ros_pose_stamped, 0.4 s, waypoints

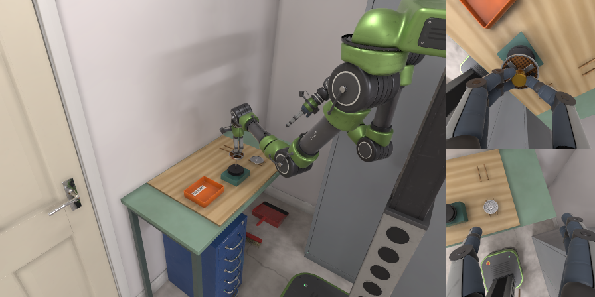R 443 -342 1134, 50 -17 -85, -20 -98 8, 126, tips 0 -75 146, 12 74 147, -12 74 147. L 609 -46 1031, -1 0 -100, 72 -70 -1, 15, tips 0 16 145, 12 -16 147, -12 -16 146. Base. Camera -57 962 1795, 50 -68 -53, -80 -60 2
right_pose: {position: {x: 0.4428, y: -0.3418, z: 1.1343}, orientation: {x: 0.957, y: -0.085, z: 0.268, w: 0.066}}
right_gripper: {position: 0.1261}
right_thumb: {thumb_x: 0.0000, thumb_y: -0.0749, thumb_z: 0.1456}
right_index: {index_x: 0.0115, index_y: 0.0737, index_z: 0.1467}
right_middle: {middle_x: -0.0115, middle_y: 0.0737, middle_z: 0.1467}
left_pose: {position: {x: 0.6085, y: -0.0464, z: 1.0308}, orientation: {x: -0.921, y: -0.390, z: 0.005, w: 0.002}}
left_gripper: {position: 0.0154}
left_thumb: {thumb_x: 0.0000, thumb_y: 0.0162, thumb_z: 0.1447}
left_index: {index_x: 0.0115, index_y: -0.0164, index_z: 0.1469}
left_middle: {middle_x: -0.0115, middle_y: -0.0162, middle_z: 0.1462}
base: {forward: 0.0000, left: 0.0000, turn_left: 0.000}

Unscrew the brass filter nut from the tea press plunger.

right_pose: {position: {x: 0.4428, y: -0.3419, z: 1.1343}, orientation: {x: 0.957, y: -0.085, z: 0.268, w: 0.067}}
right_thumb: {thumb_x: 0.0000, thumb_y: -0.0748, thumb_z: 0.1456}
right_index: {index_x: 0.0115, index_y: 0.0736, index_z: 0.1468}
right_middle: {middle_x: -0.0115, middle_y: 0.0736, middle_z: 0.1468}
left_pose: {position: {x: 0.6092, y: -0.0480, z: 1.0310}, orientation: {x: -0.895, y: -0.446, z: 0.002, w: 0.001}}
left_gripper: {position: 0.0009}
left_thumb: {thumb_x: 0.0000, thumb_y: 0.0050, thumb_z: 0.1406}
left_index: {index_x: 0.0115, index_y: -0.0062, index_z: 0.1435}
left_middle: {middle_x: -0.0115, middle_y: -0.0071, middle_z: 0.1430}
